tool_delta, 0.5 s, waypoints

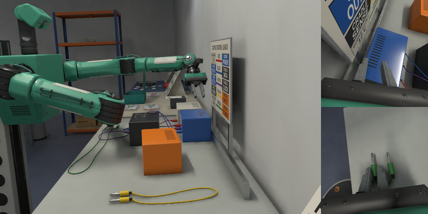R -291 385 1618, 4 79 61, 100 0 -7, 12. L 182 222 1474, 12 75 -65, -99 1 -17, 30. Base. Camera 1210, -1 18 98, 100 4 0

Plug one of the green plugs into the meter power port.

R591517367465501546488 L500500500 B500500500
